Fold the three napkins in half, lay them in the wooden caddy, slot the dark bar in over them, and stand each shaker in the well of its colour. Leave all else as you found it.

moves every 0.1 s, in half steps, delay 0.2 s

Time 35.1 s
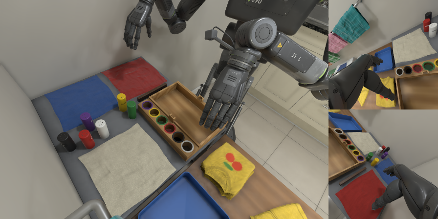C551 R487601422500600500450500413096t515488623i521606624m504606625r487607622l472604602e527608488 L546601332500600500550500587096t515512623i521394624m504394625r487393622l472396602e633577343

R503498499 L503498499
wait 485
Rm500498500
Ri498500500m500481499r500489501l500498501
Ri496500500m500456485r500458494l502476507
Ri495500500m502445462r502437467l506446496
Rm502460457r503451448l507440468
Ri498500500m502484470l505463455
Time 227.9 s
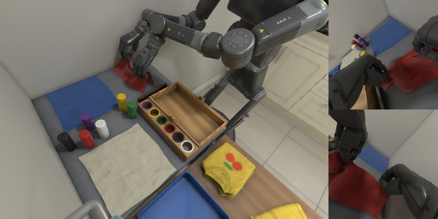C551 R467635438480596478427471438000t518553619i523560626m504554624r487553622l472554609e558613504 L488635411506599509576490565000t518451620i523439626m504444624r488446622l473445609e567575374

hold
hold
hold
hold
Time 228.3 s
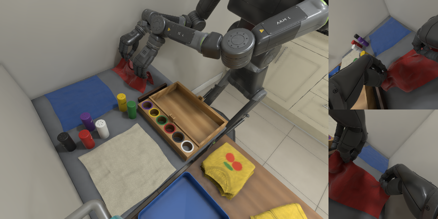C551 R467635438480596478427471438000t518553619i523560626m504554624r487553622l472554609e558613504 L488635411506599509576490565000t518451620i523439626m504444624r488446622l473445609e567575374

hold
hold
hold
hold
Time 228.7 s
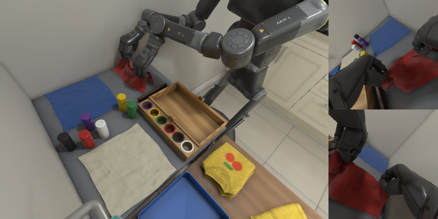C551 R467635438480596478427471438000t518553619i523560626m504554624r487553622l472554609e558613504 L488635411506599509576490565000t518451620i523439626m504444624r488446622l473445609e567575374

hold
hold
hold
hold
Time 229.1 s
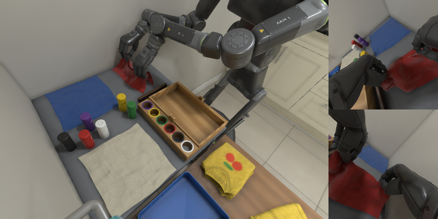C551 R467635438480596478427471438000t518553619i523560626m504554624r487553622l472554609e558613504 L488635411506599509576490565000t518451620i523439626m504444624r488446622l473445609e567575374

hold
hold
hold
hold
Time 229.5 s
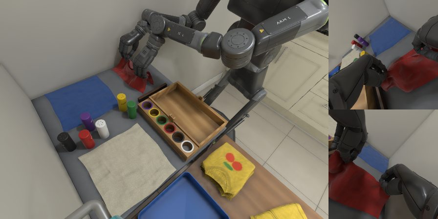C551 R467635438480596478427471438000t518553619i523560626m504554624r487553622l472554609e558613504 L488635411506599509576490565000t518451620i523439626m504444624r488446622l473445609e567575374

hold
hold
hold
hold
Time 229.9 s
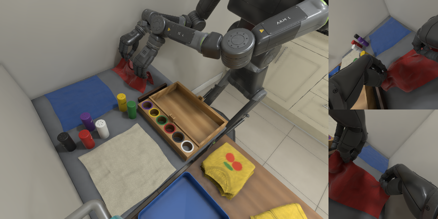C551 R467635438480596478427471438000t518553619i523560626m504554624r487553622l472554609e558613504 L488635411506599509576490565000t518451620i523439626m504444624r488446622l473445609e567575374

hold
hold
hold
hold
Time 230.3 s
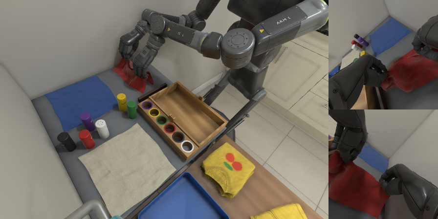C551 R467635438480596478427471438000t518553619i523560626m504554624r487553622l472554609e558613504 L488635411506599509576490565000t518451620i523439626m504444624r488446622l473445609e567575374

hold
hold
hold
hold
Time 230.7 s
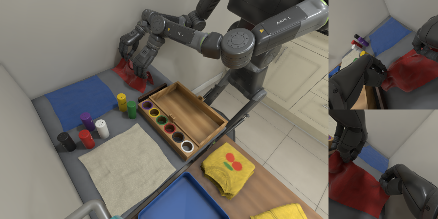C551 R467635438480596478427471438000t518553619i523560626m504554624r487553622l472554609e558613504 L488635411506599509576490565000t518451620i523439626m504444624r488446622l473445609e567575374

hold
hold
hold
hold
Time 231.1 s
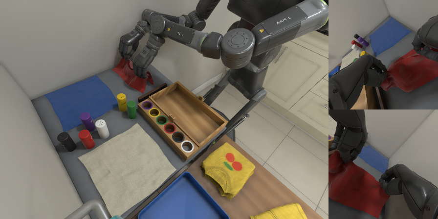C551 R467635438480596478427471438000t518553619i523560626m504554624r487553622l472554609e558613504 L488635411506599509576490565000t518451620i523439626m504444624r488446622l473445609e567575374

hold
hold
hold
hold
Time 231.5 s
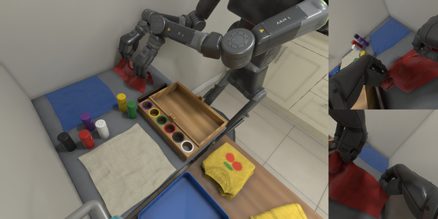C551 R467635438480596478427471438000t518553619i523560626m504554624r487553622l472554609e558613504 L488635411506599509576490565000t518451620i523439626m504444624r488446622l473445609e567575374

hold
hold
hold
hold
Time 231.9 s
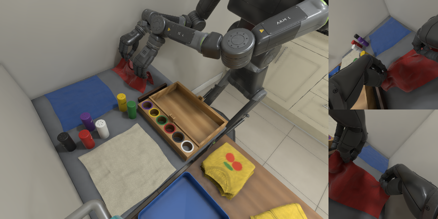C551 R467635438480596478427471438000t518553619i523560626m504554624r487553622l472554609e558613504 L488635411506599509576490565000t518451620i523439626m504444624r488446622l473445609e567575374

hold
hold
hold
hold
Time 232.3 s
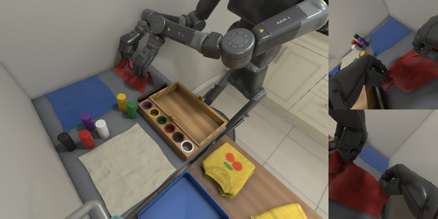C551 R467635438480596478427471438000t518553619i523560626m504554624r487553622l472554609e558613504 L488635411506599509576490565000t518451620i523439626m504444624r488446622l473445609e567575374

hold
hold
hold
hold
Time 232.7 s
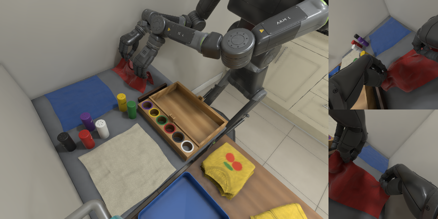C551 R467635438480596478427471438000t518553619i523560626m504554624r487553622l472554609e558613504 L488635411506599509576490565000t518451620i523439626m504444624r488446622l473445609e567575374

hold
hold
R501486498 L503486499
R499476497 L503474499
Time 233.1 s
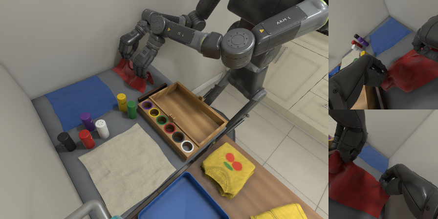C551 R467635438480596478427471438000t518553619i523560626m504554624r487553622l472554609e558613504 L488635411506599509576490565000t518451620i523439626m504444624r488446622l473445609e567575374

R498464496 L502464497e493478488
R499462497 L502462497503500499500e489468484
R501456498 L502458497e489468484
R504456498501500498500 L502456497
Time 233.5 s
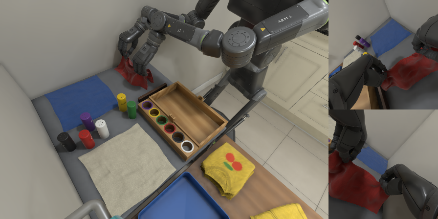C551 R466631437480596478427471438000t518553619i523560626m504554624r487553622l472554609e556613504 L488631411506599509576490565000t518451620i523439626m504444624r488446622l473445609e566573372

R502452497 L502454497
R502452497 L502452497503500499500e491470487
R502452497 L503452495e489460484
R502452494 L504452493e491462485
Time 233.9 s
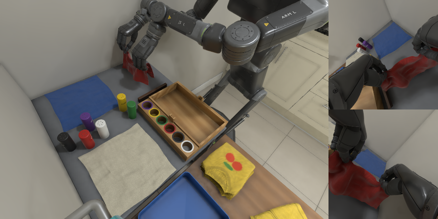C551 R466622437481596479427471438000t518553619i523560626m504554624r487553622l472554609e553612504 L487622410506599511576489564000t518451620i523439626m504444624r488446622l473445609e565568369

R505454489501498498500 L505454492e494472487
R510456485 L510456485
R520456472 L518456471e507478464
R528456461 L529458459e513476449
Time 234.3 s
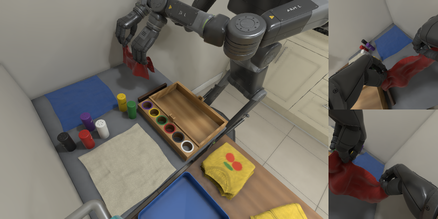C551 R467614436481596479427472437000t518553619i523560626m504554624r487553622l472554609e549610502 L488613409506599512576488564000t518451620i523439626m504444624r488446622l473445609e563561366

R538460448498500499500 L538460448e523480439
R543466440 L545466441e528484435
R546476439501500498500 L546476439e531488437
R545484441 L547486442
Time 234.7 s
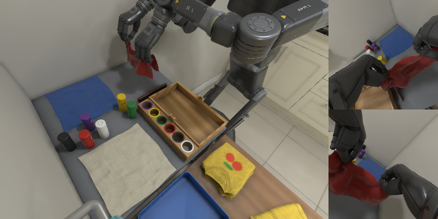C551 R472606427482596478427472438000t518553619i523560626m504554624r487553622l472554609e546610497 L493606400506599512576488564000t518451620i523439626m504444624r488446622l473445609e566557356

R544492445 L544492445
R544496445498500499500e507504471 L543496447
R544496445e497498482 L543498447
R544498445e488494490 L544500445
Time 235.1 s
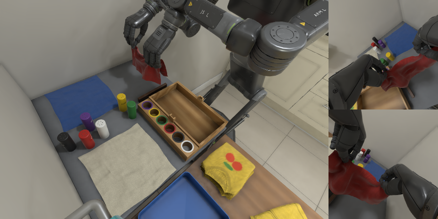C551 R481603416482596479427473437000t518553619i523560626m504554624r487553622l472554609e547611489 L502603389506599512576488564000t518451620i523439626m504444624r488446622l473445609e573556344

R544498445e485492490 L544500445
R544498445501500498500e491494480 L546498444
R543496447e487492480 L544498445
R543498447e485492479 L544498445503500499500
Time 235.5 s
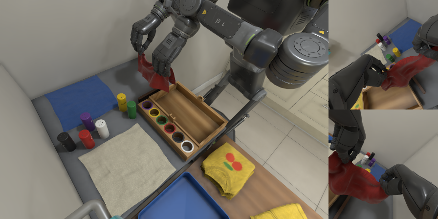C551 R489603405483596479427473438000t518553619i523560626m504554624r487553622l472554609e545611486 L511603378506599512576488564000t518451620i523439626m504444624r488446622l473445609e582556333

R542500449498498499500e477488483 L543500447
R542500449e472484484 L541498450
R542498453e470482483 L542498453
R541498455501500498500e474482478 L541498455
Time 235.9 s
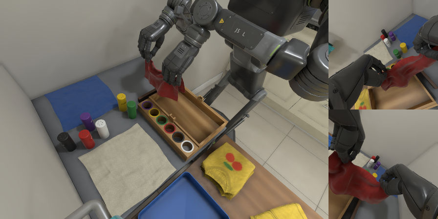C551 R498603394484596479427474437000t518553619i523560626m504554624r487553622l472554609e542609482 L519603367506599513576487564000t518451620i523439626m504444624r488446622l473445609e593556324

R540498457e477482473 L538498455
R537498457e478482474 L537500457
R535500461e477482476 L536500459
R533498464498500499500e477480476 L534498462
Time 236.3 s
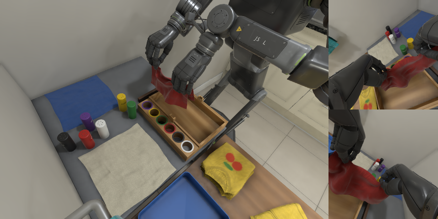C551 R505604385485597479426475437000t518553619i523560626m504554624r487553622l472554609e537605478 L527603358506599513576487564000t518451620i523439626m504444624r488446622l473445609e604555318

R530500467e479480477 L530498467502500501500
R528498471499500497500e491486473 L528498471
R524498473 L527500472
R523498475 L523500475
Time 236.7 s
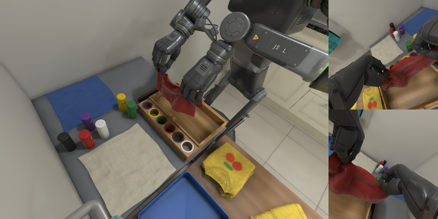C551 R512604377485597479426475437000t518553619i523560626m504554624r487553622l472554609e533602473 L533604350506599514576487564000t518451620i523439626m504444624r488446622l473445609e613554314

R520498480 L520500480501498498500
R518498483 L517498485
R510500492 L510498492
hold
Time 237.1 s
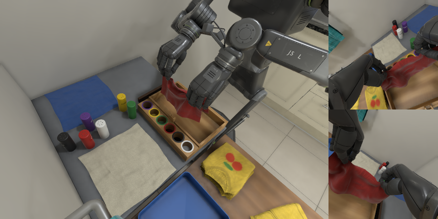C551 R516604372486597479426475437000t518553619i523560626m504554624r487553622l472554609e534601467 L538604345506599514575486565000t518451620i523439626m504444624r488446622l473445609e621553312

R501498503
L501496503
hold
hold
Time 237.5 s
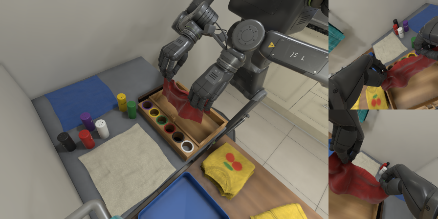C551 R517604371486597479426475437000t518553619i523560626m504554624r487553622l472554609e535601466 L538604344506599515575486565000t518451620i523439626m504444624r488446622l473445609e622553312

hold
R500498504 L500498504
R498498506
hold
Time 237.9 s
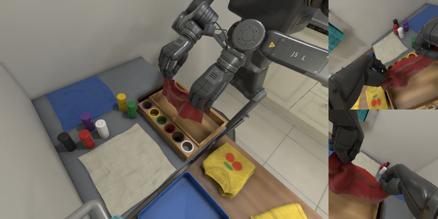C551 R517604371486597479426475437000t518553619i523560626m504554624r487553622l472554609e535601466 L538604344506599515575486565000t518451620i523439626m504444624r488446622l473445609e622553312

hold
hold
hold
hold
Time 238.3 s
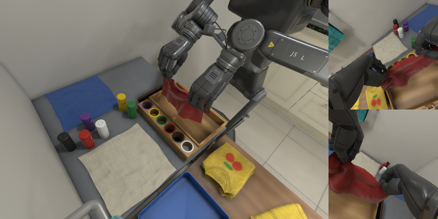C551 R517604371486597479426475437000t518553619i523560626m504554624r487553622l472554609e535601466 L538604344506599514575486565000t518451620i523439626m504444624r488446622l473445609e622553312

hold
hold
hold
hold
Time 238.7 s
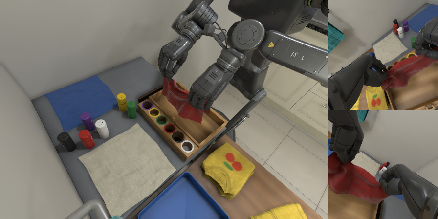C551 R517604371486597479426475437000t518553619i523560626m504554624r487553622l472554609e535601466 L538604344506599515575486565000t518451620i523439626m504444624r488446622l473445609e622553312

hold
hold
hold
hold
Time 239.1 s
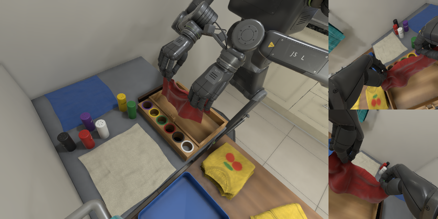C551 R517604371486597479426475437000t518553619i523560626m504554624r487553622l472554609e535601466 L538604344506599515575486565000t518451620i523439626m504444624r488446622l473445609e622553312

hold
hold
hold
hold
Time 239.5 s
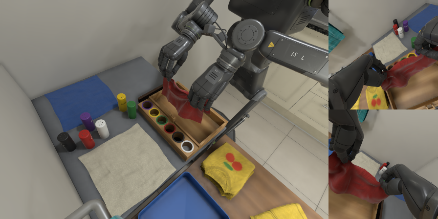C551 R517604371486597479426475437000t518553619i523560626m504554624r487553622l472554609e535601466 L538604344506599515575486565000t518451620i523439626m504444624r488446622l473445609e622553312

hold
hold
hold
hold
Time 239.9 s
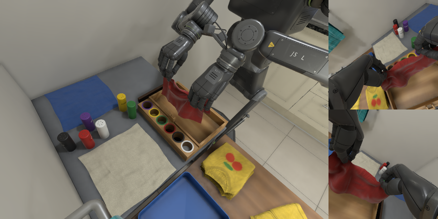C551 R517604371486597479426475437000t518553619i523560626m504554624r487553622l472554609e535601466 L538604344506599515575486565000t518451620i523439626m504444624r488446622l473445609e622553312

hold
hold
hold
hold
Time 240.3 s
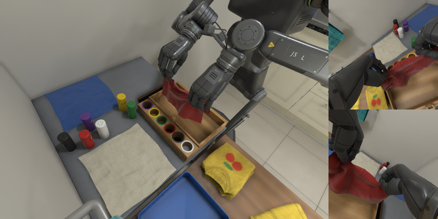C551 R517604371486597479426475437000t518553619i523560626m504554624r487553622l472554609e535601466 L538604344506599515575486565000t518451620i523439626m504444624r488446622l473445609e622553312

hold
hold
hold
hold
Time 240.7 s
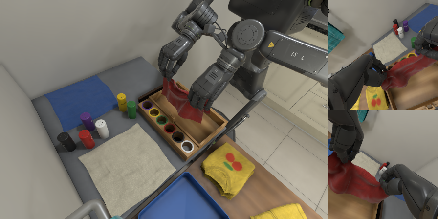C551 R517604371486597479426475437000t518553619i523560626m504554624r487553622l472554609e535601466 L538604344506599515575486565000t518451620i523439626m504444624r488446622l473445609e622553312

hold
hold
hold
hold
